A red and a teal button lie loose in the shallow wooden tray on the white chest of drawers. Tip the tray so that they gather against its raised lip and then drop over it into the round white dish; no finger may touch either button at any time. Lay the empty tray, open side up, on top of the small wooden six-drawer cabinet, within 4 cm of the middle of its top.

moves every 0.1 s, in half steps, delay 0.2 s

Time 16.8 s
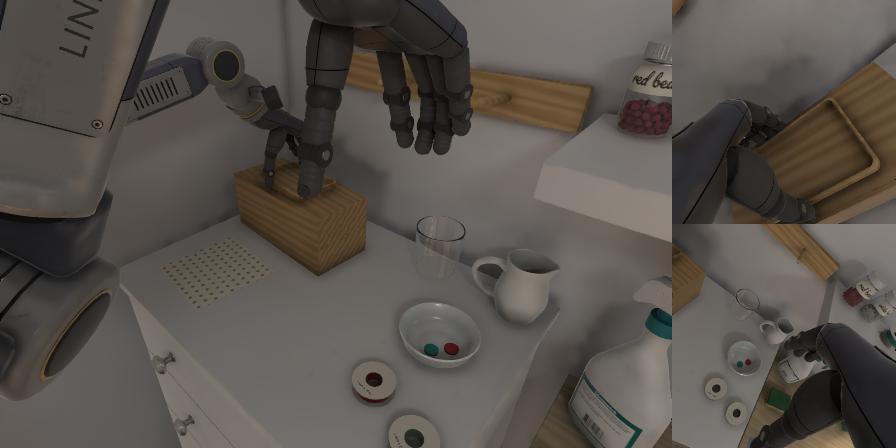C532 R504529323500600500569500573096t515488623i521606624m504606625r487607622l472604602e448542298 L477580428500600500426500433086t515503625i521403626m504402626r488404621l472405607e397548365

Lt499503500i500499500m500496500r500497500l500497499
L501496496t500503500i500498500m500495500r500497500l500496498
L501492496t500505499i500496499m500494500r500494500l500492496
L501490496t501504499i500494499r500494500
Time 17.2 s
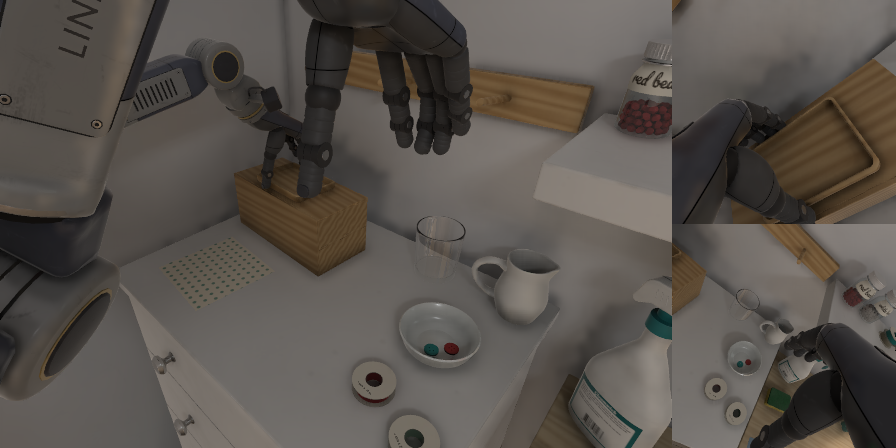C532 R504529323500600500569500573096t515488623i521606624m504606625r487607622l472604602e448542298 L477581428499600500426499432093t514507624i521401626m504398626r487401622l472402606e397548365

L498486493m500497500r500494500
L489468485t500502499i500497499
L476452473
L460448455
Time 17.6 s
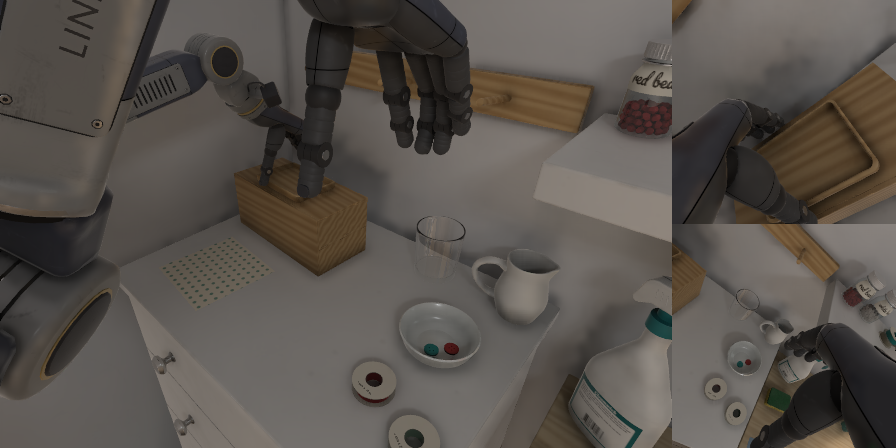C532 R504529323500600500569500573096t515488623i521606624m504606625r487607622l472604602e448542298 L475576426500600500426500432096t515511623i521396625m504394626r487393622l472396602e396548365

L448454442t500501500
L447464440
L453472447
L466480461e477510494
